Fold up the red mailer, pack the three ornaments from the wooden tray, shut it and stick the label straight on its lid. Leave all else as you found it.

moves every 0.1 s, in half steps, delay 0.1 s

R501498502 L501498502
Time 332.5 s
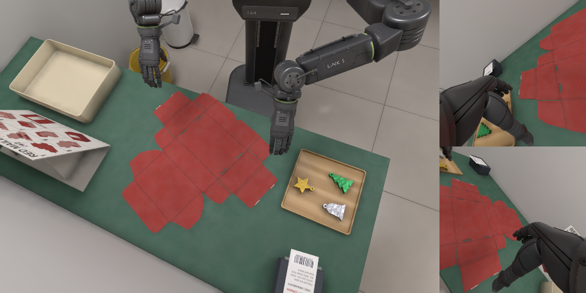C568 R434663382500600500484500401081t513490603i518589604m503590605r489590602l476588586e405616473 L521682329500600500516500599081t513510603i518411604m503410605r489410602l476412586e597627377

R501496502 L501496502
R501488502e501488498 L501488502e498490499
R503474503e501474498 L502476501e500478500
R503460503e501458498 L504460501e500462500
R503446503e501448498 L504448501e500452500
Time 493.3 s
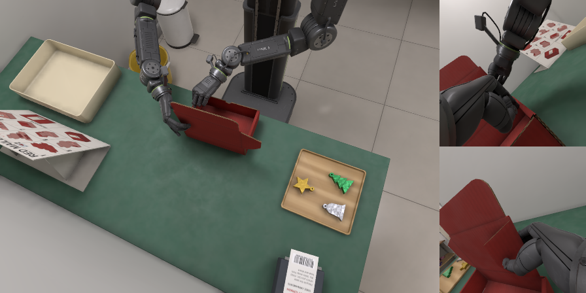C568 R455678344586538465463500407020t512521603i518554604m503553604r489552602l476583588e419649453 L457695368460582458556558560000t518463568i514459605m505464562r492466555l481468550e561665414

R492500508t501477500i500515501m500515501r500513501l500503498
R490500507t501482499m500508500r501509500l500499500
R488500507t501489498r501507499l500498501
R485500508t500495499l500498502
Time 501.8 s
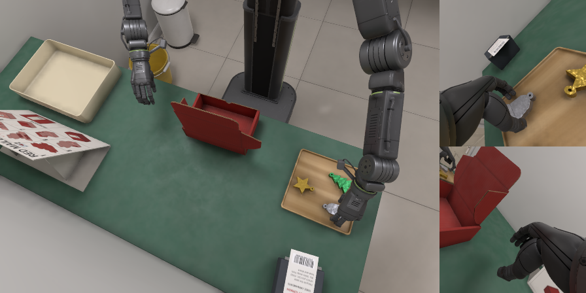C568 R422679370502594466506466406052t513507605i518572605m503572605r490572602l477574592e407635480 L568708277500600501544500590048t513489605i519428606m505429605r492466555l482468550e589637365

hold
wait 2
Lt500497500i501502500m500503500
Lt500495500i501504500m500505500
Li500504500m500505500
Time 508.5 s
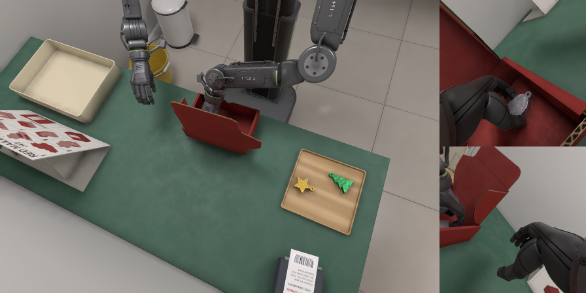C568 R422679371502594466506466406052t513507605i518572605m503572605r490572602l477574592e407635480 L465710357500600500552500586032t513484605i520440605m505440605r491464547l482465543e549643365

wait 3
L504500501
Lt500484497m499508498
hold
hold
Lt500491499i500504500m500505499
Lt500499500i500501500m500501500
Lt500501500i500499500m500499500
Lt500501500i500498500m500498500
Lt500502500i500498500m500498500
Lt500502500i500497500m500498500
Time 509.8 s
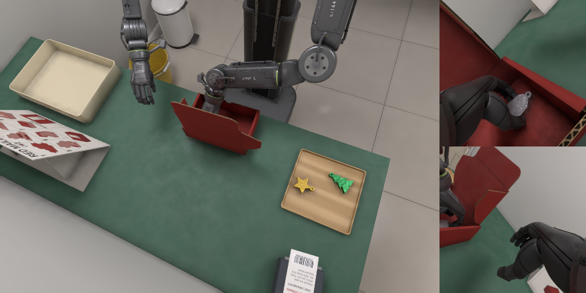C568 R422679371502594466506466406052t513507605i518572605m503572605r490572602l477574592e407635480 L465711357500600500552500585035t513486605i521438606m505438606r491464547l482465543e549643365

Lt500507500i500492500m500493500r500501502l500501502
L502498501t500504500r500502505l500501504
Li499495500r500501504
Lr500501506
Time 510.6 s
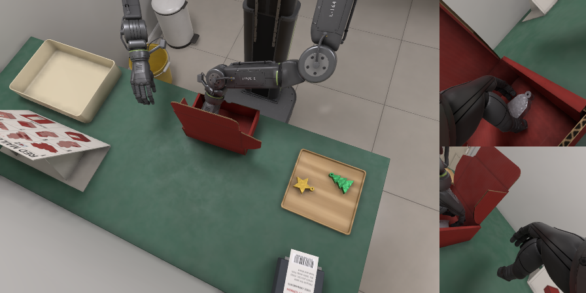C568 R422679371502594466506466406052t513507605i518572605m503572605r490572602l477574592e407635480 L465711357500600500552500585049t513491605i520430606m505430606r492466555l482467549e549643365

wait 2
L504478501t500505500i500495500m500494500
L504456501t500507500i500493500m500493500
L502428499
L504408499e511470470
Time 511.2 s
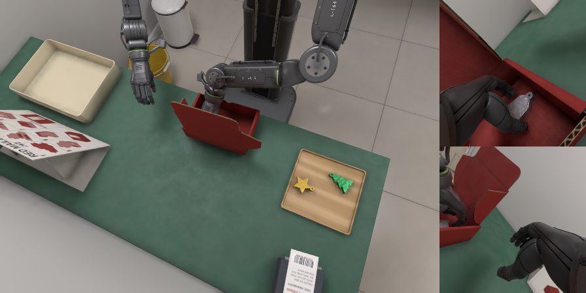C568 R422679371502594466506466406052t513507605i518572605m503572605r490572602l477574592e407635480 L465708357500600500552500585056t513495605i520426606m505426606r491466556l482467550e550642364

L513396497e518464464
L531394494e532460461
L561412488500496500500e556460462
L593436480500494500500e581456462
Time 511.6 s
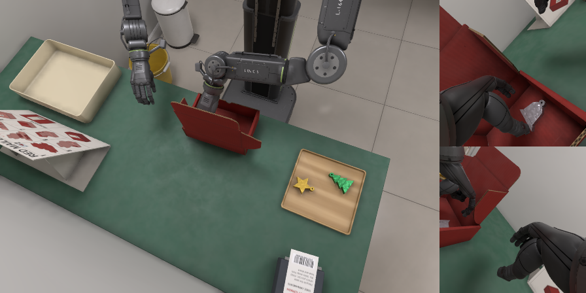C568 R422679371502594466506466406052t513507605i518572605m503572605r490572602l477574592e407635480 L467693356500600500552500585062t513498605i520423606m505423606r491466556l482467550e553637359

L617462475500490500500e603458473
L631478470501488498500e616464485
L635490469501488498500e623466497
L638494468501486498500e627464504
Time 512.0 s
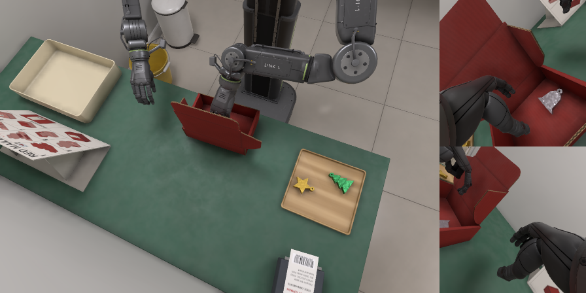C568 R422679370502594466506466406052t513507605i518572605m503572605r490572602l477574592e407635480 L482685353499600499548501587062t513498605i520423606m505423606r491466556l482467550e567631354

L640496468501486498500
L640496468500486500500
L640496468500486500500
L638496466500486500500
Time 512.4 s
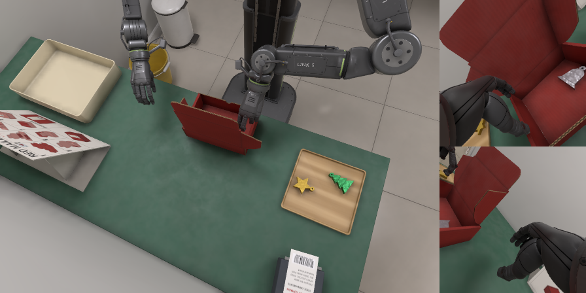C568 R422679370502594466506466406052t513507605i518572605m503572605r490572602l477574592e407635480 L504684347500600499542501591062t513498605i520423606m505423606r491466556l482467550e588625356

L628498457501488498500e604440535
L618498442501488498500e586438532
L601500420501488498500e564444524
L588502400500486500500
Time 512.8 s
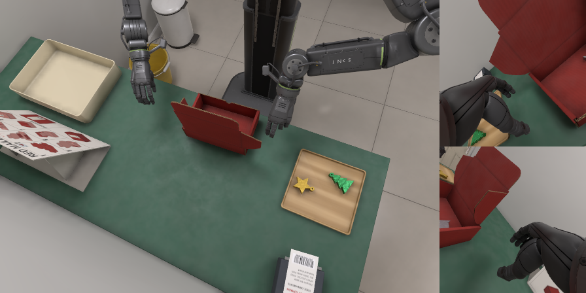C568 R422679371502594466506466406052t513507605i518572605m503572605r490572602l477574592e407635480 L524684340500600500536500593062t513498605i520423606m505423606r491466556l482467550e605617362

L577504387500486500500
L575506382500486500500
L573508381500486500500
L572514383500486500500
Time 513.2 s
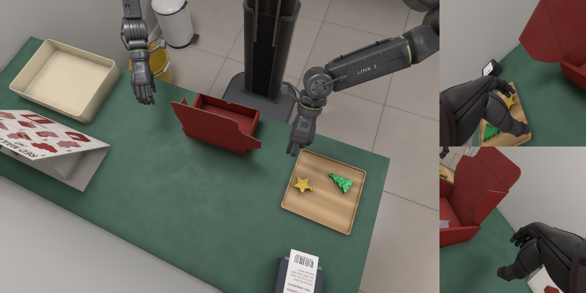C568 R422679370502594466506466406052t513507605i518572605m503572605r490572602l477574592e407635480 L537685324500600500529500596062t513498605i520423606m505423606r491466556l482467550e611610364

L572518383498486499500
L567520388498486501500
L549516420
L527510456
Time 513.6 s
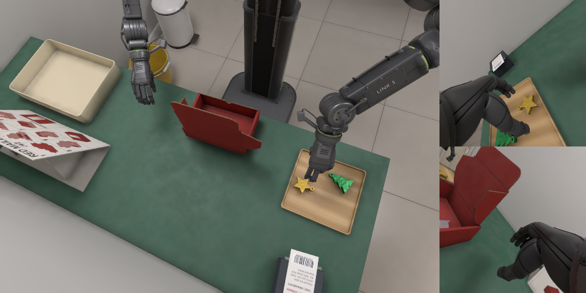C568 R422679370502594466506466406052t513507605i518572605m503572605r490572602l477574592e407635480 L548688305500600501522499598062t513498605i520423606m505423606r491466556l482467550e611609363

hold
L503500497
hold
hold
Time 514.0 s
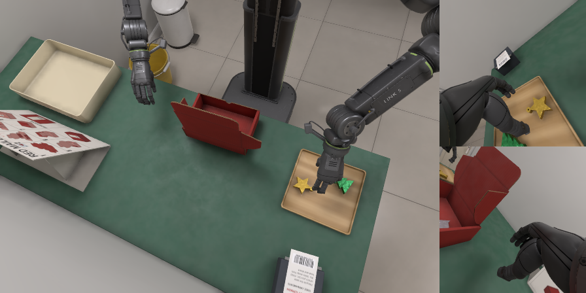C568 R422679370502594466506466406052t513507605i518572605m503572605r490572602l477574592e407635480 L551689299500600500519500598062t513498605i520423606m505423606r491466556l482467550e610610362

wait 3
L499500504
hold
hold
L499498502
hold
hold
L494512500500486500500t500496500i500503500m500504500e484508489
L488528497500472500500
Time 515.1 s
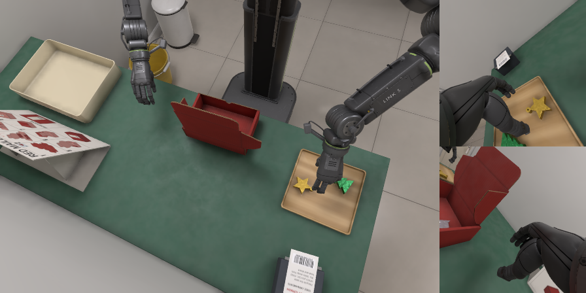C568 R422679370502594466506466406052t513507605i518572605m503572605r490572602l477574592e407635480 L551689299500600500519500598062t513498605i520423606m505424606r491466556l482467550e610610362

L483542495500460500500
L481546495498456499500t500497500i500500499
L483548495498458499500t500487500i500506500m500507499r500500498l500500498
L486552498499462498500t500499500i500499500m500501500r500501500l501500500
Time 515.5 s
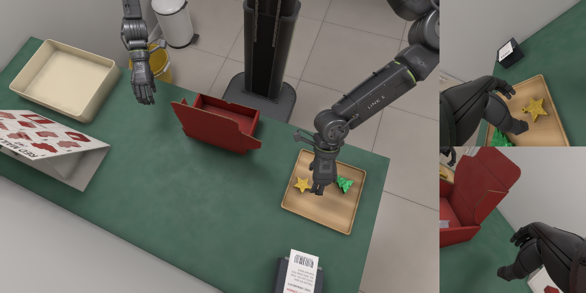C568 R422679370502594466506466406052t513507605i518572605m503572605r490572602l477574592e407635480 L549696298500600500499500600054t513494605i520426605m505427606r491466556l482467550e605614360

L492556500501474498500t500502500i500501500m500499500r500500501
L494560500i500499500r500500501l500500501
L498556501
L499546502
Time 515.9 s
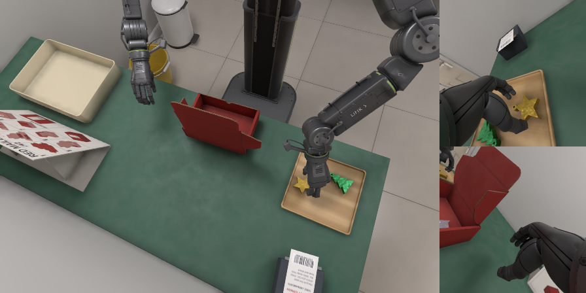C568 R422679370502594466506466406052t513507605i518572605m503572605r490572602l477574592e407635480 L547705298500600500485500599053t513493605i520428605m505428605r492466556l482467550e598621359

L501530502
hold
hold
hold
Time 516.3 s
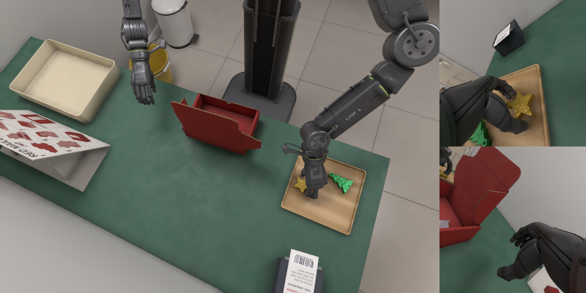C568 R422679370502594466506466406052t513507605i518572605m503572605r490572602l477574592e407635480 L547710298500600500485500599053t513493605i520428606m505428605r492466556l482467550e595624359

hold
Lt500498500i500502500m500503500
Lt500496500i500504500m500505500
Li500504500m500505500
Lt500497500i500504500m500505500
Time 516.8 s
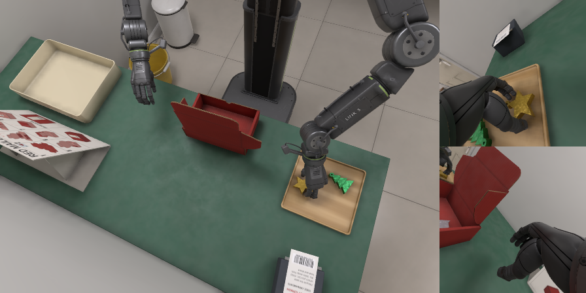C568 R422679370502594466506466406052t513507605i518572605m503572605r490572602l477574592e407635480 L547710298500600500485500599048t513491605i520430606m505431606r492466556l482467550e595625359

Lt500497500i500505500m500505500
Lt500497500i500505500m500505500
Lt500496500i500505500m500505500
Lt499496500i500506500m500506500
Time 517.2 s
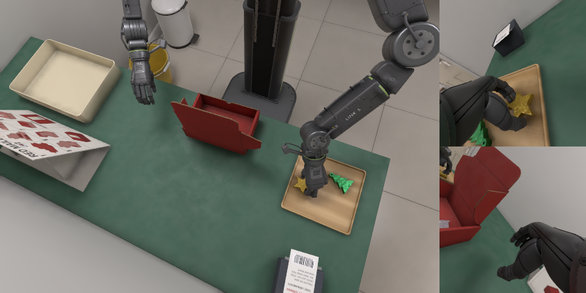C568 R422679370502594466506466406052t513507605i518572605m503572605r490572602l477574592e407635480 L547710298500600500485500599039t513488605i520436606m505437606r492466556l482467550e595625359

Lt499496500i500506500m500506500
Lt500500499i500506500m500506500
Li500500499m500506500
Lm500506499
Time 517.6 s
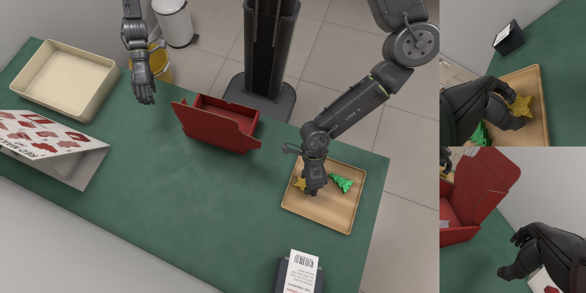C568 R422679370502594466506466406052t513507605i518572605m503572605r490572602l477574592e407635480 L547710298500600500485500599033t512487605i520441606m505443606r492466556l482467550e595625359

Li500499500m500507499
Lt500499500i500499500m500507499
Lt500497500m500501499
Lt500491499i500502499m500502498r500500499l501500499
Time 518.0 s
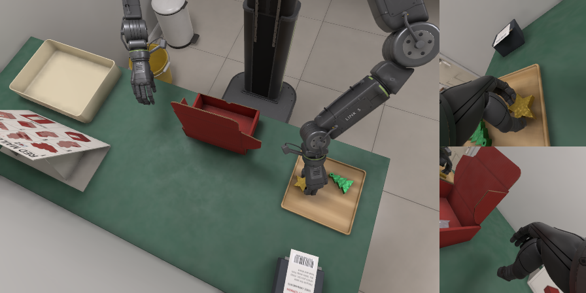C568 R422679370502594466506466406052t513507605i518572605m503572605r490572602l477574592e407635480 L547710298500600500485500599033t513489604i520440605m505448606r492466556l482467550e595625359

Lt501484498i500505499m500504497r500500497l501500498
Lt501483497i500507499m500507497
Lm499509497l501500498
Li499506499m499510497r500500498l501500498
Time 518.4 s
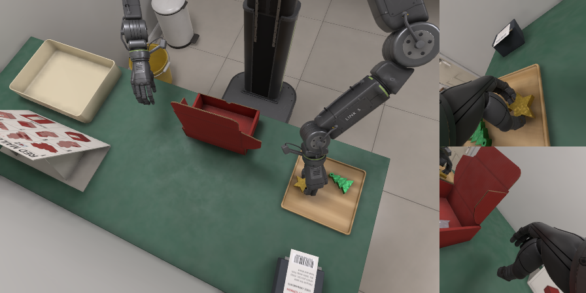C568 R422679370502594466506466406052t513507605i518572605m503572605r490572602l477574592e407635480 L547710298500600500485500599029t513485604i520441605m506446605r492466553l482467548e595625359

Lm499510496r500500498
Lr500500498l500500498
hold
Lt500485497r500500498l500500498
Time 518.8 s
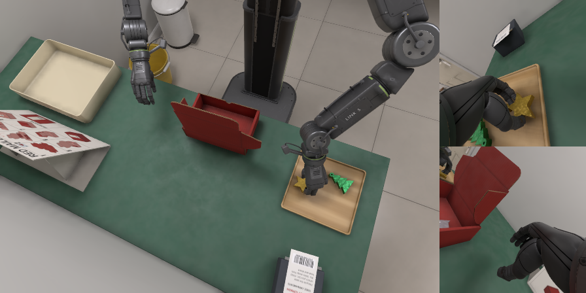C568 R422679370502594466506466406052t513507605i518572605m503572605r490572602l477574592e407635480 L547710298500600500485500599029t513485604i519442605m505447605r492467551l482467546e595625359

hold
L499496502
L499482502i500505499r500499498l500499499
L499464502e512478495
L499438504e522466494
L497418512e532458497
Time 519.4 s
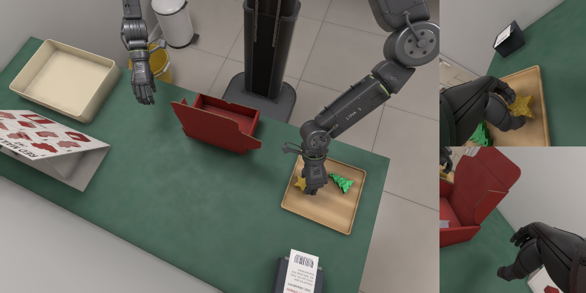C568 R422679370502594466506466406052t513507605i518572605m503572605r490572602l477574592e407635480 L547708298500600500485500599029t513485604i519442605m505447605r492466548l482466544e596624359

L486410534500508500500e539456503
L475412559500516500500e543458508
L462416583500526500500
L454424599500532500500
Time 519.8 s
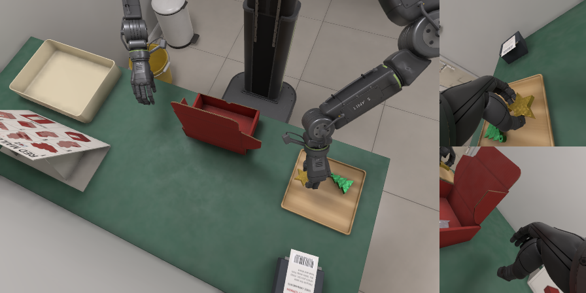C568 R422679370502594466506466406052t513507605i518572605m503572605r490572602l477574592e407635480 L545695301501600500488500599028t513485604i519442605m505447605r492466548l482466544e602617359

L448444612500536500500
L445466622502538501500
L442482627502538501500
L441490631502540501500
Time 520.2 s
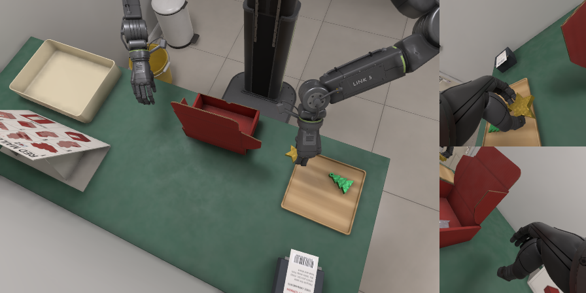C568 R422679370502594466506466406052t513507605i518572605m503572605r490572602l477574592e407635480 L538685318501600499506501600028t513485604i519442605m505447605r492466548l482466544e607613361

L433492627502540501500e488516499
L426494616502540501500e474522491
L407498596502540501500e448532477
L388502575502540501500e428540469
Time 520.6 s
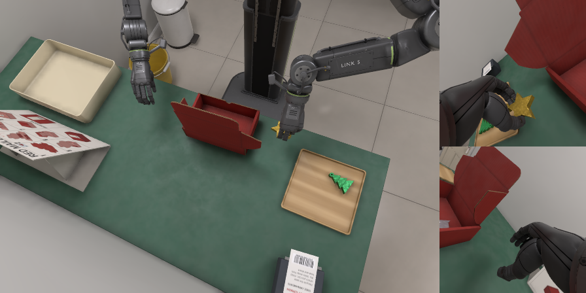C568 R422679370502594466506466406052t513507605i518572605m503572605r490572602l477574592e407635480 L528684337501600499527501596028t513485604i519442605m505447605r492466548l482466544e606616362

L374504558502540501500e408544466
L368504550499540502500e400542466
L366502548499540502500e392538470
L369504546499538502500e391532474
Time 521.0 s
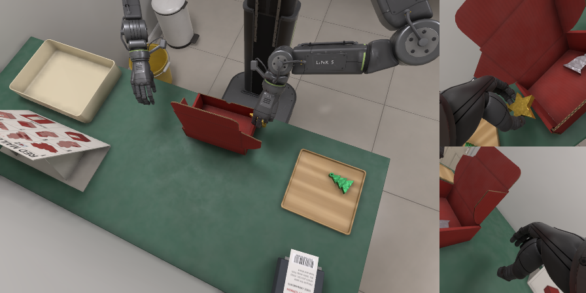C568 R422679370502594466506466406052t513507605i518572605m503572605r490572602l477574592e407635480 L509685348501600500547500588028t513485604i519442605m505447605r492466548l482466544e593622357

L378514543500534500500
L392528538500526500500
L415550528499518502500
L440570521
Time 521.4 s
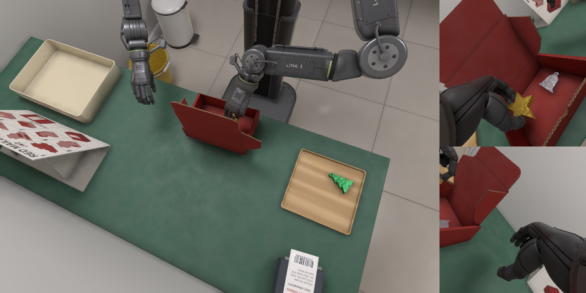C568 R422679370502594466506466406052t513507605i518572605m503572605r490572602l477574592e407635480 L489687354501600500563500578028t513485604i519442605m505447605r492466548l482466544e576628354

L466586511e459540522
L486592506e473538524
L497582503
L503566503
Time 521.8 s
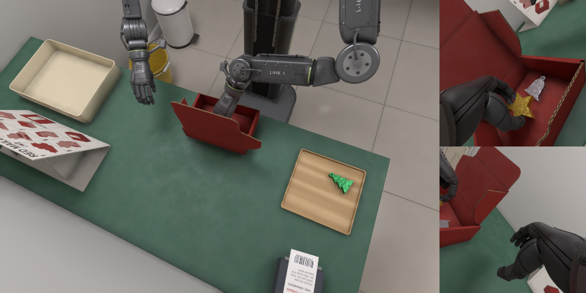C568 R422679371502594466506466406052t513507605i518572605m503572605r490572602l477574592e407635480 L481699357500600500566500575028t513485604i519442605m505447605r492466548l482466544e568634357

L504552501
L504542501
L504530501
hold
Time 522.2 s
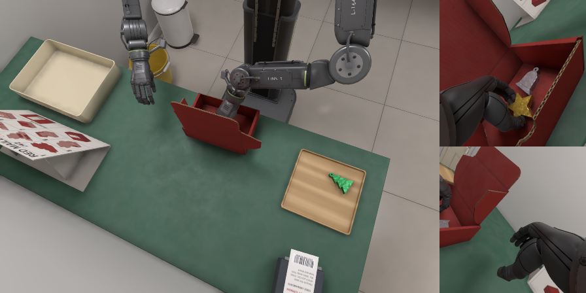C568 R422679371502594466506466406052t513507605i518572605m503572605r490572602l477574592e407635480 L481708357500600500566500575028t513485604i519442605m505447605r492466548l482466544e567638359

hold
hold
hold
hold
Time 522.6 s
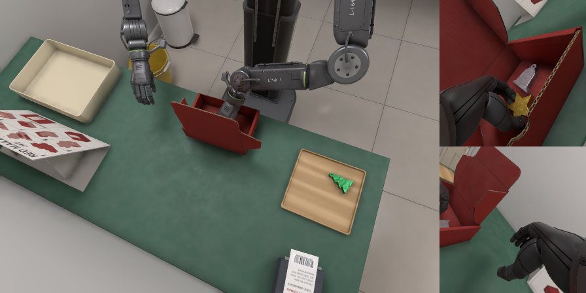C568 R422679371502594466506466406052t513507605i518572605m503572605r490572602l477574592e407635480 L481710357500600500566500575028t513485604i519442605m505447605r492466548l482466544e566639360

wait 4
Lt501492499i500502499m500505498
Lt499500500i500501500m500501500
Lt500501500i500499500m500499500
Lt500501500i500498500m500498500
Lt500501500i500497500m500498500
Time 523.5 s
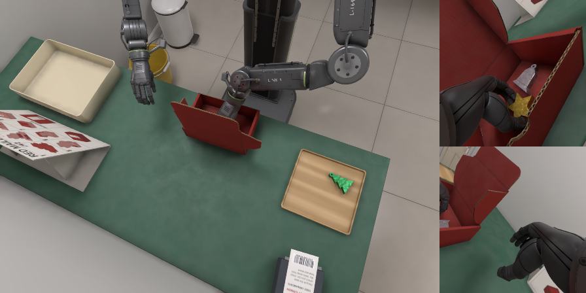C568 R422679371502594466506466406052t513507605i518572605m503572605r490572602l477574592e407635480 L481710357500600500566501575032t512487604i519441605m506446606r492466548l482466544e566639360

Lt500502500i500497500m500497500
Lt500507500i500492500m499488499r500500502l500500501
Lt500505500m499486499r500499504l500502502
Lt500502500i501495500m500490499r500500504l500501504
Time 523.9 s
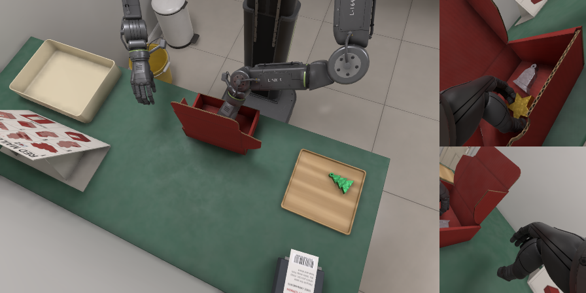C568 R422679371502594466506466406052t513507605i518572605m503572605r490572602l477574592e407635480 L481711357500600500566500575042t512491604i519435605m505438605r492466549l482466544e566639360

Lt500498500m500496500
Lr500500502
Ll500500501
Lr500500502l500500501
Ll500500501
Ll501500501
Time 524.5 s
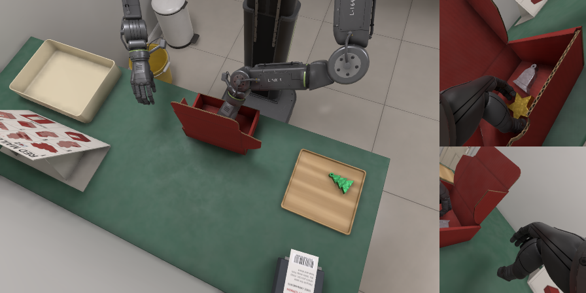C568 R422679371502594466506466406052t513507605i518572605m503572605r490572602l477574592e407635480 L481711357500600500566501575046t512490604i520432605m505431605r492466554l482467548e566639360

Lr500501501l501500501
Ll500500501
L504488501t500505500i500494500m500495500l500500501
L504468501t500507500i500492500m500493500
L502440501e508474479
L502414501e510464472
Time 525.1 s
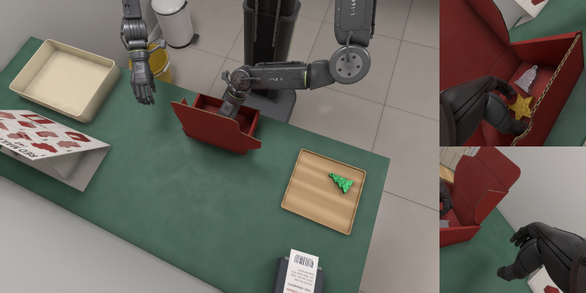C568 R422679371502594466506466406052t513507605i518572605m503572605r490572602l477574592e407635480 L481708357500600500566501575057t512495604i520426605m505426605r492467555l482467550e567638360

L509398498e517454467
L524390494m500499500
L551400487501498498500
L583424478501492498500
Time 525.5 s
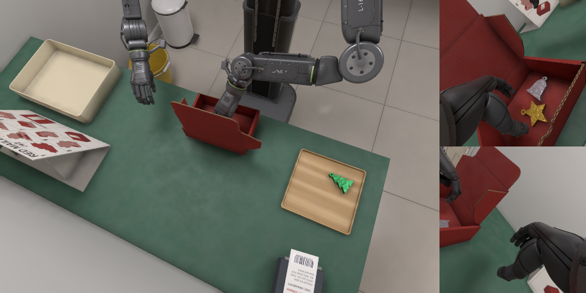C568 R422679370502594466506466406052t513507605i518572605m503572605r490572602l477574592e407635480 L483693356499600499566501575061t512497604i520424605m505424605r492467555l482467550e570632355

L609452468501488498500
L627474461500484500500e615452511
L635486457500482500500
L638492458500480500500
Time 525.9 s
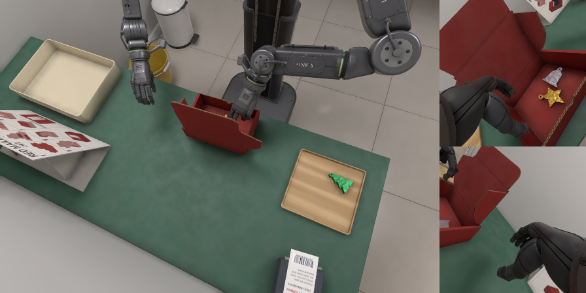C568 R422679371502594466506466406052t513507605i518572605m503572605r490572602l477574592e407635480 L499685351500600499561501579061t512497604i520424605m505424605r492467555l482467550e584625354

L639494456502480501500
L637494455501480498500
L635496448501480498500
L627498438500480500500e583438544
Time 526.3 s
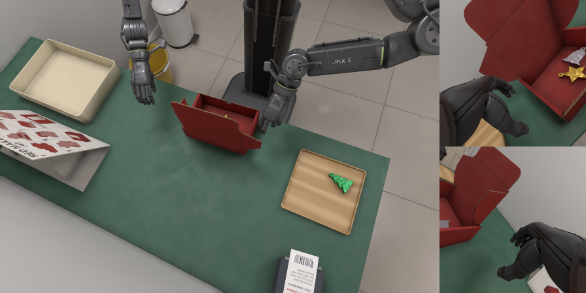C568 R422679370502594466506466406052t513507605i518572605m503572605r490572602l477574592e407635480 L521684344500600500552500585061t512497604i520424605m505424605r492467555l482467550e603617360

L624500429500480500500e570438540
L622502422500480500500
L620502419500480500500
L618502419500480500500
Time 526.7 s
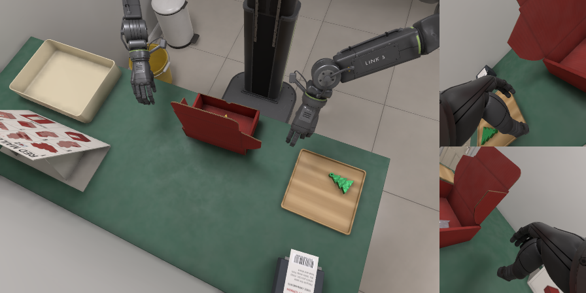C568 R422679370502594466506466406052t513507605i518572605m503572605r490572602l477574592e407635480 L540684332500600500543500590061t512497604i520424605m505424605r492467555l482467550e616607367

L618502419498480499500
L618502419498480499500
L618504419498480499500
L618508419498480499500
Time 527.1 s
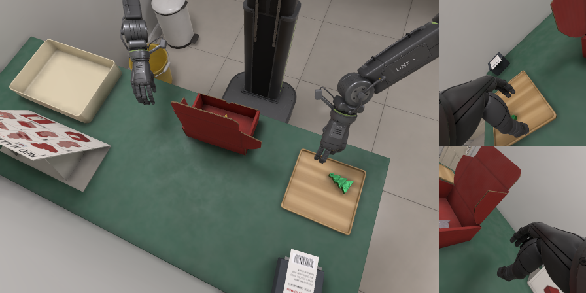C568 R422679370502594466506466406052t513507605i518572605m503572605r490572602l477574592e407635480 L558685319500600500533500594061t512497604i520424605m505424605r492467555l482467550e622601372

L618514419498480499500
L616522420498480499500
L597520434498484499500
L564514458
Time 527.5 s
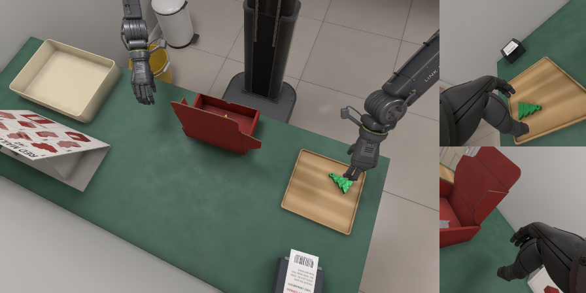C568 R422679370502594466506466406052t513507605i518572605m503572605r490572602l477574592e407635480 L577688306500600500523500597061t512497604i520424605m505424605r492467555l482467550e623600374

hold
L510500494
hold
hold
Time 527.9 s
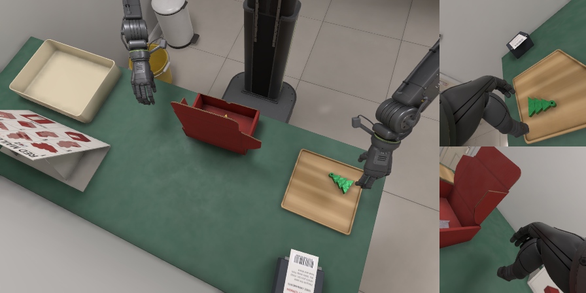C568 R422679370502594466506466406052t513507605i518572605m503572605r490572602l477574592e407635480 L582689302500600500520500598061t512497604i520424605m505424605r492467555l482467550e623600373

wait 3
L497500503
hold
hold
L499498504
